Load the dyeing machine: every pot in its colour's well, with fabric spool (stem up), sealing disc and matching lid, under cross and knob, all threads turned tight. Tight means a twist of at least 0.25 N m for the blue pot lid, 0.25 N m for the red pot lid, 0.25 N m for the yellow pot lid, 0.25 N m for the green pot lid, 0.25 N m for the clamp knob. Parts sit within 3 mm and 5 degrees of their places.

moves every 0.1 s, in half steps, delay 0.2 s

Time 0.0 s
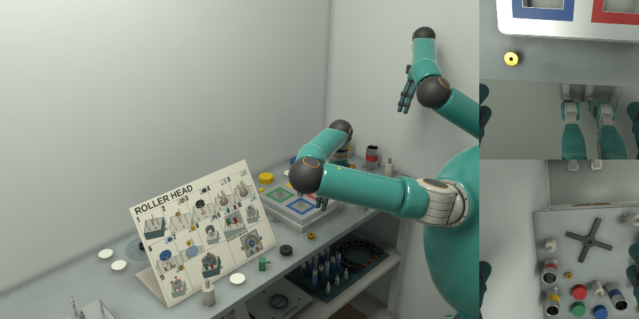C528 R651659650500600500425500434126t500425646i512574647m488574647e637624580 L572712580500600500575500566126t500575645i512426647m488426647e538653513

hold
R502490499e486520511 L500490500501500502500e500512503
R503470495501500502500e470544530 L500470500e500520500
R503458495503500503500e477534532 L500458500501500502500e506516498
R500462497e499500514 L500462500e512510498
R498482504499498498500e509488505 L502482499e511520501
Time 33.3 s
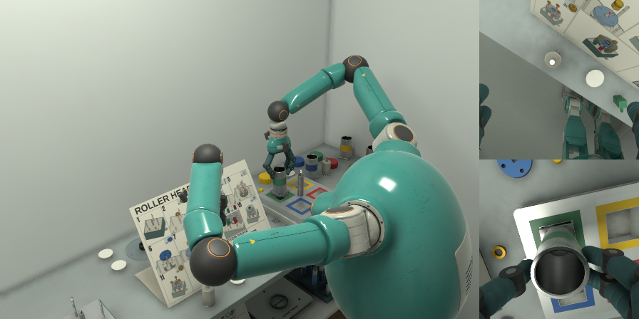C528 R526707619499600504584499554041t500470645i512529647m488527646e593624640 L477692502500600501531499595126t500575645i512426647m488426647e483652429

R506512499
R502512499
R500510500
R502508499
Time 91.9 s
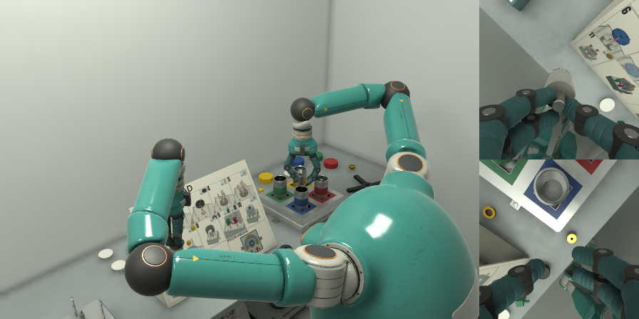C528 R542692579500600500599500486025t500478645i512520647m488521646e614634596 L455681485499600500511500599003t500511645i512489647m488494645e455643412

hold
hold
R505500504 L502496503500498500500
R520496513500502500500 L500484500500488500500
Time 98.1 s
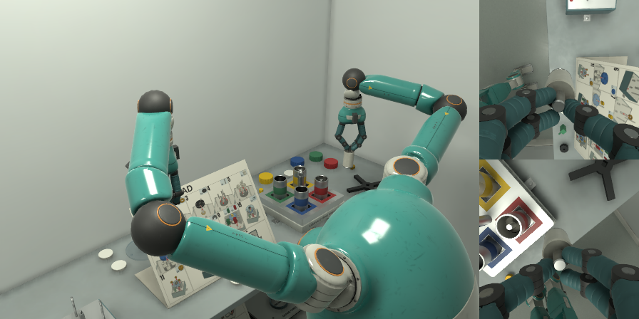C528 R582680615501600503599499513004t500489645i512511647m488508645e645638584 L453650482499600499440500580003t500511645i512489647m488494645e463620413

R393502509502464499500e408490538
R393502509500464500500e405486530
R393500509501466502500
R396502506502466499500
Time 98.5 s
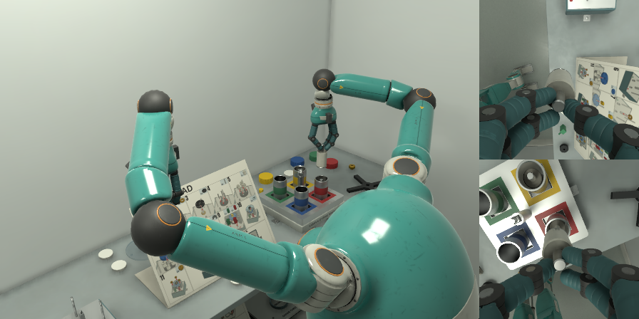C528 R559681617502600503592497539004t500489645i512511647m488508645e624636592 L453650482499600499440500580003t500511645i512489647m488494645e463620413

R399508507502464499500
R409518506502464499500
R425528504502466499500
R451534502500472500500
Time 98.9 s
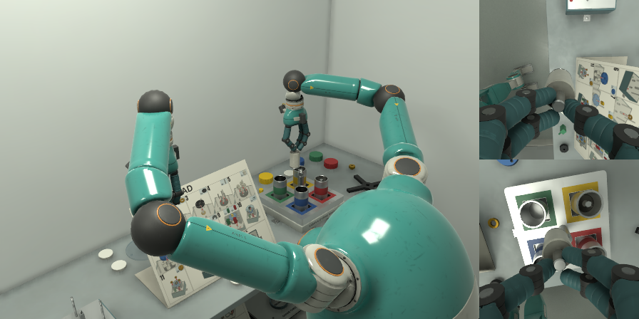C528 R536681618502600504578496562004t500489645i512511647m488508645e603636596 L453650482499600499440500580003t500511645i512489647m488494645e463620413

R478530501501482502500
R496518501501492502500
Ri500493498m500499500
hold
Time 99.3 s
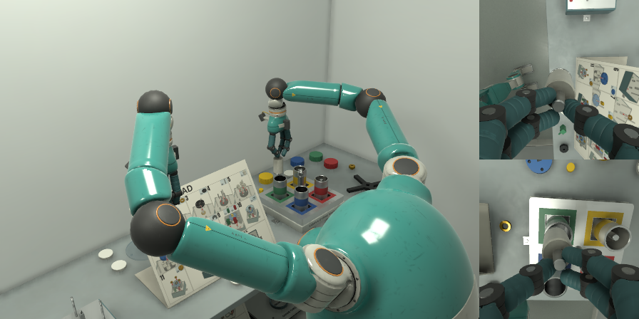C528 R527688619502600505566495575004t500489645i512511647m488508645e597638596 L453650482499600499440500580003t500511645i512489647m488494645e463620413

hold
hold
hold
hold
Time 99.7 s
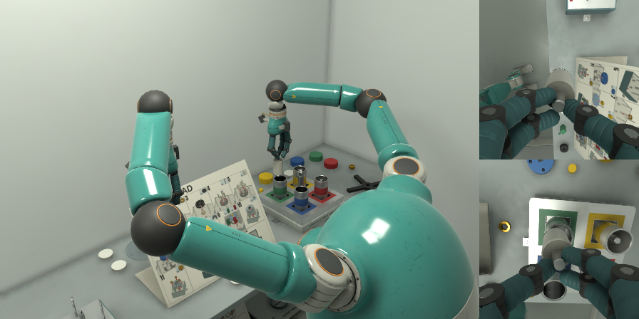C528 R527688619502600505566495575003t500488645i512510647m488507645e597638596 L453650482499600499440500580003t500511645i512489647m488494645e463620413

Ri500494497
hold
Rt500503499
hold
R503500500
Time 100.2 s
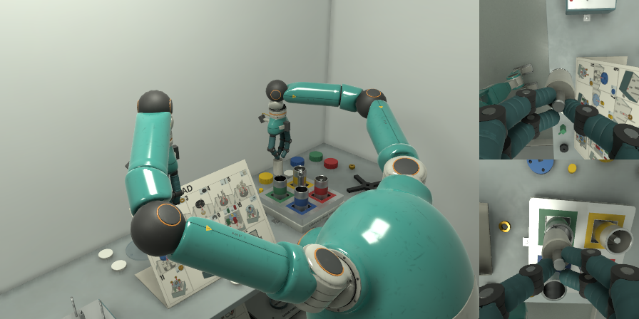C528 R527688619502600505566495575003t500488645i512510647m488507645e597638596 L453650482499600499440500580003t500511645i512489647m488494645e463620413

R507508500503500500500t500504498
R512518499
R509520498503500500500
R504518499
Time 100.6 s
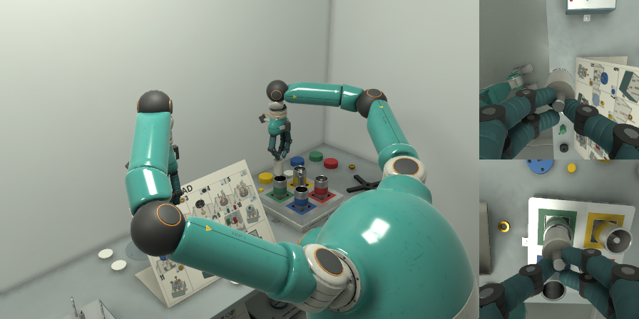C528 R528689619502600506566494575003t500488645i512510647m488507645e599639597 L453650482499600499440500580003t500511645i512489647m488494645e463620413

R501520502
R500526500
R500538500
R500548500
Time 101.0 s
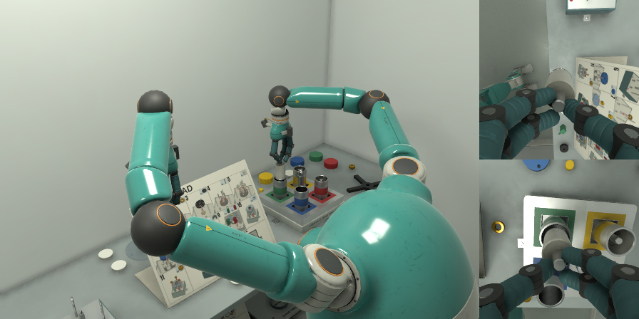C528 R529694619501600507566494575003t500488645i512510647m488507645e600640597 L453650482499600499440500580003t500511645i512489647m488494645e463620413

R500552500e500512503
R500550500e500512503
R500538500e500512503
R500526500e497508502
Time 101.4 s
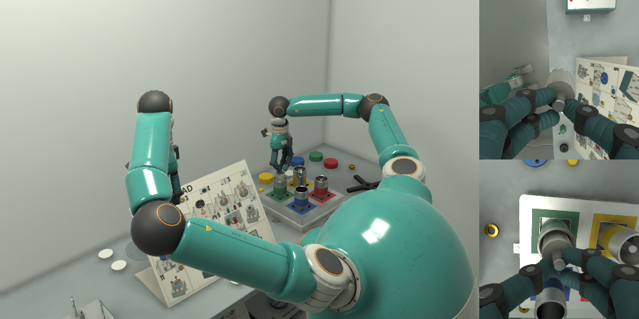C528 R529704619502600507566493575003t500488645i512510647m488507645e600644598 L453650482499600499440500580003t500511645i512489647m488494645e463620413

hold
hold
hold
hold
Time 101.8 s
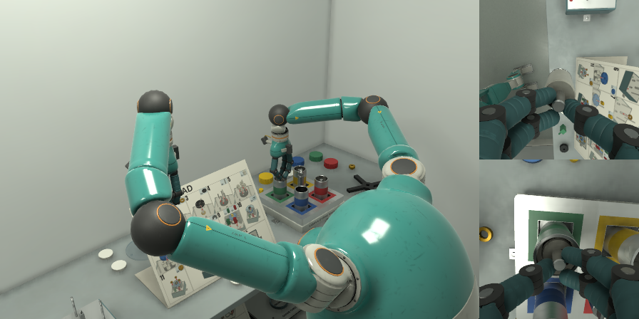C528 R529709619502600507566493575003t500488645i512510647m488507645e600645598 L453650482499600499440500580003t500511645i512489647m488494645e463620413

R500502500t500503499i500495498
R500500500t500501500i500498500
Rt500499500i500501500m500501500
Rt500498500i500502500m500503500
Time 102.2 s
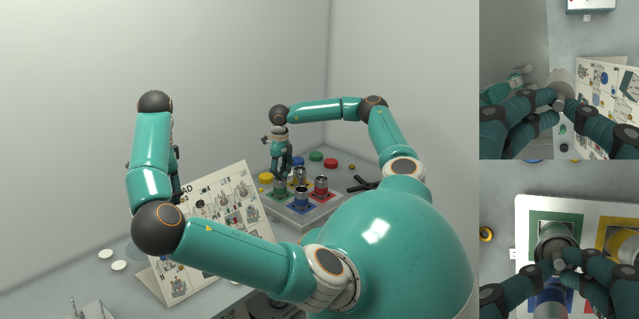C528 R529709619501600507566494575004t500488645i512511647m488507645e600645598 L453650482499600499440500580003t500511645i512489647m488494645e463620413

Rt500497499i500503499m500504500
Rt500496499i500504499m500505500
Rt500492500i500509500m500510501
Rm500509501
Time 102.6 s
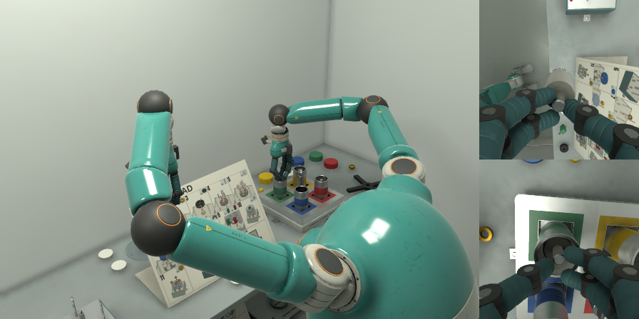C528 R529709619501600507566494575009t500486645i512513647m488510645e600645598 L453650482499600499440500580003t500511645i512489647m488494645e463620413

Rm500508501
Rt500497501i500502500
Rt500497501
R500500500
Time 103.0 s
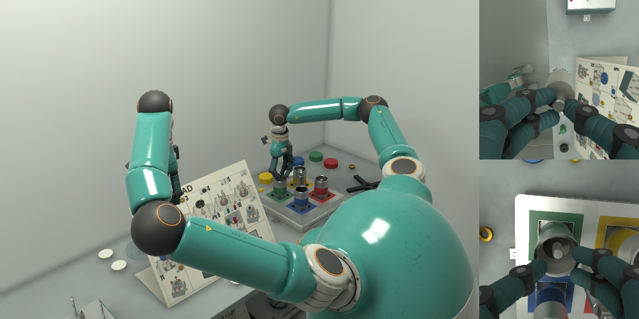C528 R529709619501600507566494575024t500479645i512521647m488519646e600644598 L453650482499600499440500580003t500511645i512489647m488494645e463620413

Rt500497501
R500500500
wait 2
R499482496
R495462486500498500500t500496500i500504500m500504501
R482460456499496498500t500489500i500513500m500513501
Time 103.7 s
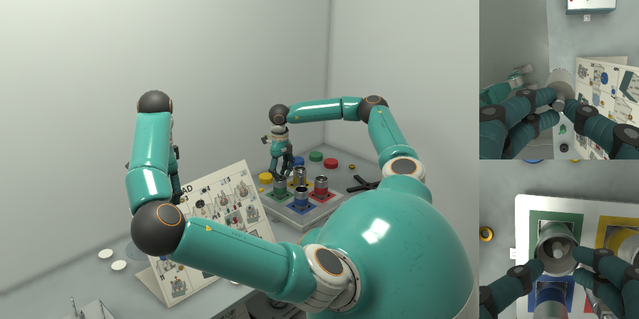C528 R529707619501600507566494575027t500477646i512521647m488521646e600644598 L453651482500600499440500580003t500511645i512489647m488494645e463620413

R467470424499492498500t500484499i500518499m500518500
R461474409497490500500i500515500
R462472408497490500500
R462474408497490500500t500497500i500503500e462480489
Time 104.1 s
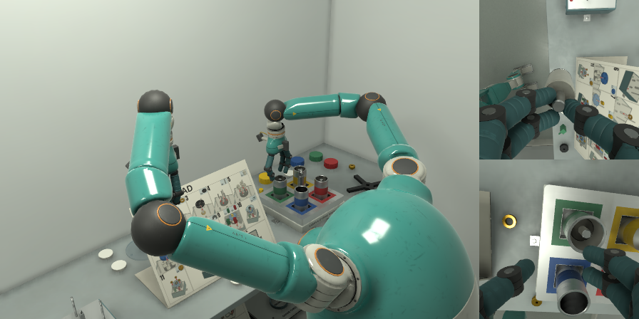C528 R523700605501600506561494579056t500463645i512536647m488535647e596641597 L453650482499600499440500580003t500511645i512489647m488494645e463620413

R462478408497490500500
R461488406497490500500
R461498406497490500500
R461506406497490500500
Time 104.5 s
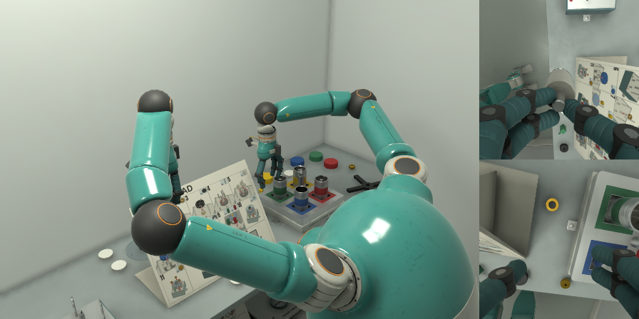C528 R514695584501600505555495583062t500460645i512539647m488539646e587638595 L453650482499600499440500580003t500511645i512489647m488494645e463619413

R464514407497490500500
R465526408497488500500e440502481
R464534410497488502500e437506477
R464544414498490501500e436516476
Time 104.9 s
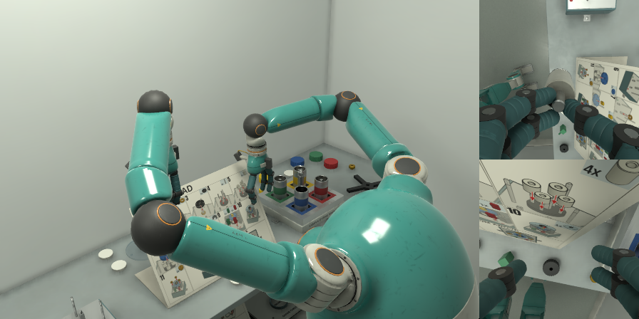C528 R506698564501600504548496588062t500460645i512539647m488539646e574638591 L453650482499600499440500580003t500511645i512489647m488494645e463620413

R467546417498490501500e437520473
R468554419496490501500e437526470
R469558420496490501500
R468558421498490501500
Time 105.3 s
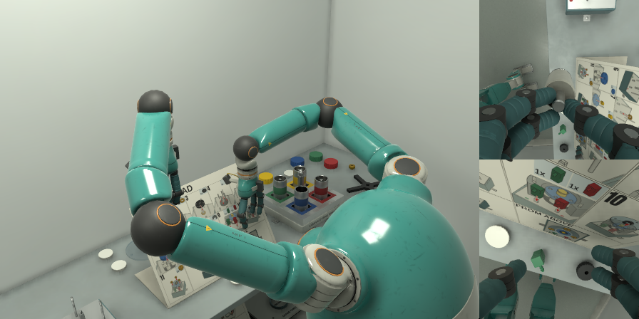C528 R498709545501600502541498591062t500460645i512539647m488539646e559642585 L453650482499600499440500580003t500511645i512489647m488494645e463620413

R469560423498490501500
R471564429498492501500
R476568435498492501500
R486562458498494501500
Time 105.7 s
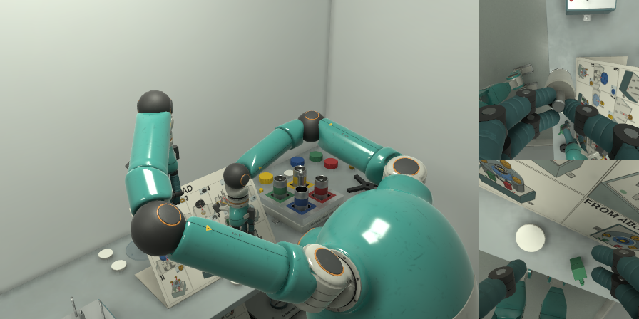C528 R491722528501600501534499594062t500460645i512539647m488539646e546650576 L453650482499600499440500580003t500511645i512489647m488494645e463620413

R493550480
R498528494
hold
hold
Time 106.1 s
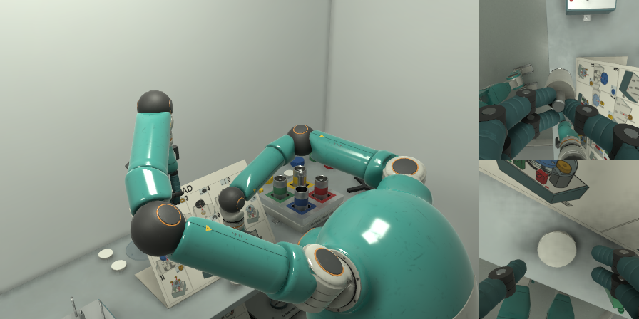C528 R489733522500600500532500595062t500460645i512539647m488539646e541657572 L453650482499600499440500580003t500511645i512489647m488494645e463620413

R498500501500514500500
R497500502500532500500
R496498505500554500500
R495498506503572500500
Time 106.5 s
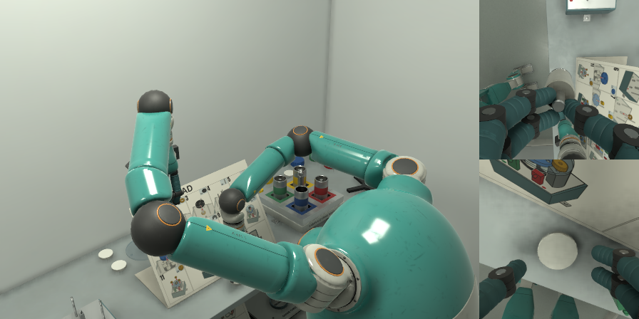C528 R489733522500600500542500591062t500460645i512539647m488539646e541657572 L453650482499600499440500580003t500511645i512489647m488494645e463620413

R495498506503580500500e498488497
R495498504503578500500
R495498504500560500500
R497498502500540500500
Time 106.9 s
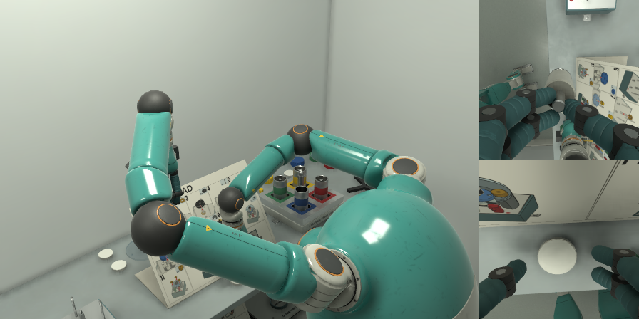C528 R488733524500600500584500554062t500460645i512539647m488539646e541655572 L453651482500600499440500580003t500511645i512489647m488494645e463620413

R500500503500522500500
R500500500
R500500500
hold
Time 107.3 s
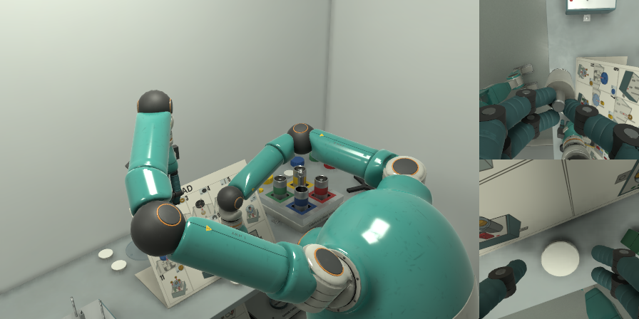C528 R487732524499600500593501536062t500460645i512539647m488539646e541655572 L453650482499600499440500580003t500511645i512489647m488494645e463620413

R500502500
R502518493502500499500
R506534485t500504500i500496500m500496500
R504540489t500512500i500488500m500488500
R502536496t500512500i500488500m500488500
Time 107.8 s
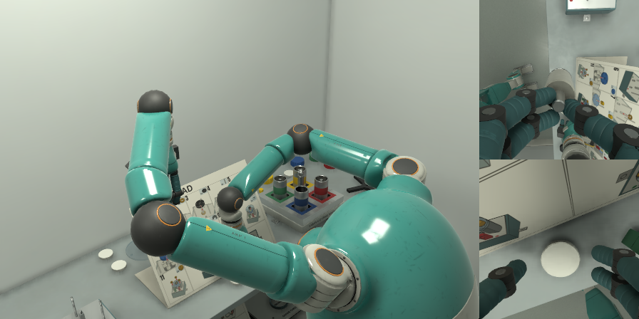C528 R488735523500600500593500536062t500460645i512539647m488539646e540657571 L453650482499600499440500580003t500511645i512489647m488494645e463620413

R502522499t500504500i500497500m500497500
R500506500t500512497i500491498m500491498
Rt500518494i500486496m500486496
Rt500520494i500484496m500484496
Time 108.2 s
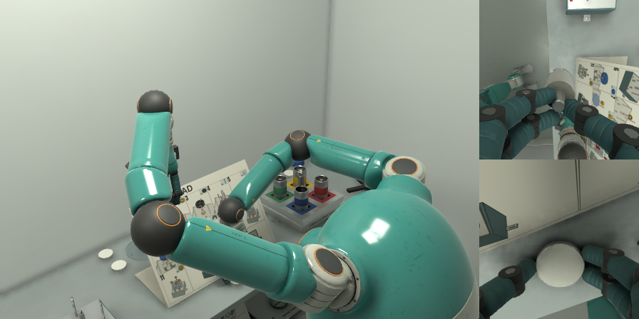C528 R488740522500600500593500536044t500470645i512530647m488530647e540660570 L453650482499600499440500580003t500511645i512489647m488494645e463620413

Rm500486497
hold
Rt500517495i500487497
Ri500488497m500487497
R503500500t500516496m500488497
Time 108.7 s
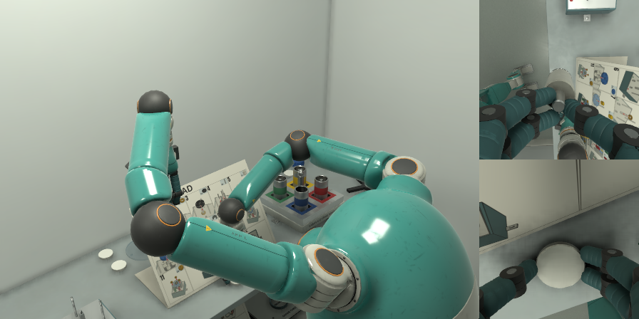C528 R488741522499600500593500536039t500472644i512527646m488528646e540660570 L453650482499600499440500580003t500511645i512489647m488494645e463620413

R501482502
R501458502t500515496i500489497
R498428501500504500500
R500410500500510500500i500489498m500489498
R498400501502516499500i500490498
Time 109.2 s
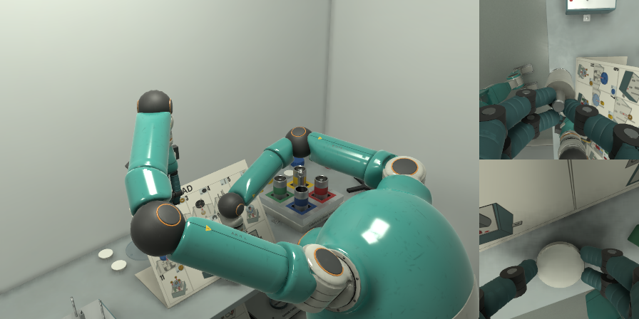C528 R488732522500600500594500535039t500471645i512527646m488528646e541655571 L453650482499600499440500580003t500511645i512489647m488494645e463620413

R497398502502520499500t500514497
R498398514502524499500
R502402529499526498500e528442507
R502410549499528498500t500512497i500490498m500490498
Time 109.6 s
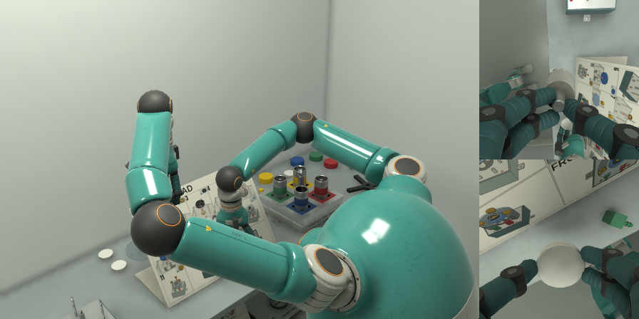C528 R488710523500600501598500521039t500472645i512528646m488528646e544643571 L453650482499600499440500580003t500511645i512489647m488494645e463620413

R504418565502528499500i500491498
R505428576502526499500t500511497m500491498
R505432579500526500500i500492498
R506438584500526500500t500510497
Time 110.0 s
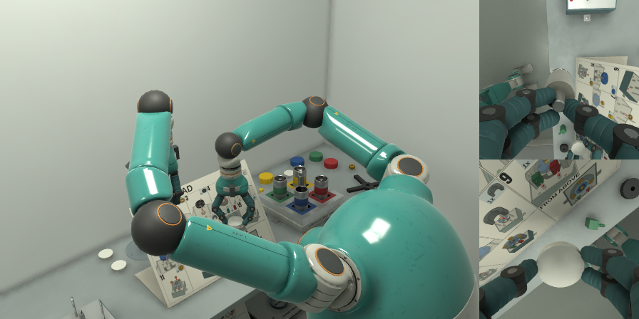C528 R489691536500600501600500501040t500472645i512528646m488528646e552633575 L453651482500600499440500580003t500511645i512489647m488494645e463620413

R507442588502524499500m500492498
R506444591502524499500
R506448591500524500500
R506450591500524500500t500511497m500491498
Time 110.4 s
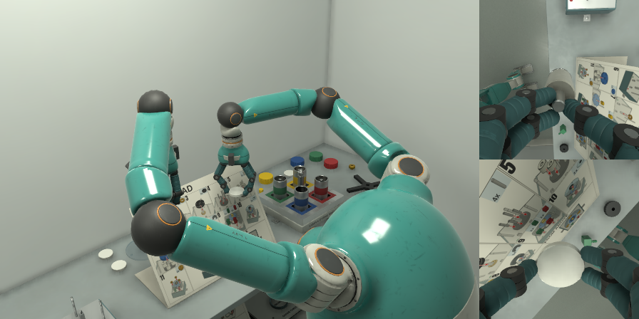C528 R491678555500600500598500482040t500471645i512528646m488528646e560629580 L453650482499600499440500580003t500511645i512489647m488494645e463619413

R505452592503524500500
R506452594503524500500
R507454588502522499500
R505464569502516499500
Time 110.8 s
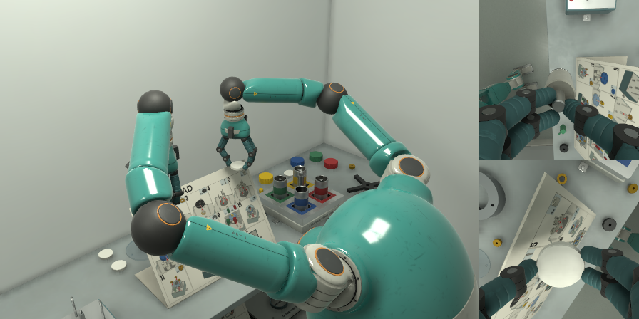C528 R493667575500600500593500464040t500471645i512528646m488528646e565627581 L453650482499600499440500580003t500511645i512489647m488494645e463619413

R504476545502510499500
R501488522501506502500
R500496507501502502500
R500500500
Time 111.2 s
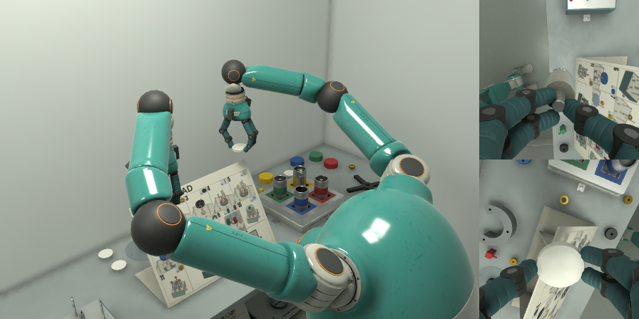C528 R494662586500600500590500455040t500471645i512528646m488528646e564626581 L453650482499600499440500580003t500511645i512489647m488494645e463620413

hold
hold
hold
B500501498
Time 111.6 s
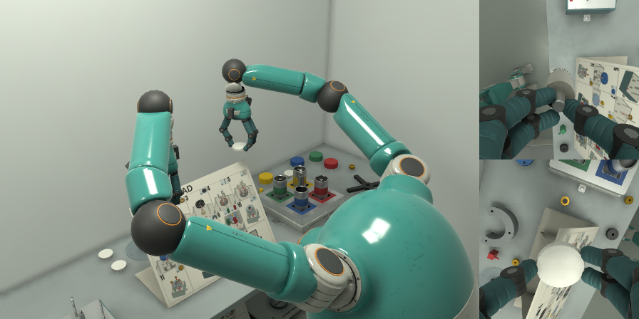C528 R494662586500600500590500456040t500471645i512528646m488528646e564626581 L453650482499600499440500580003t500511645i512489647m488494645e463620413

B501503491
B502504480
B504506469
B505508459
B506510451
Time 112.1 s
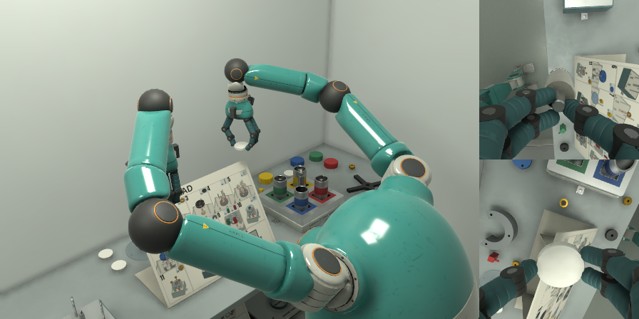C528 R497662588500600500588500452040t500471645i512528646m488528646e569626580 L453650486499600500443500582003t500511645i512489647m488494645e459620418

B507511443
B508513436
B508514430
B509514425
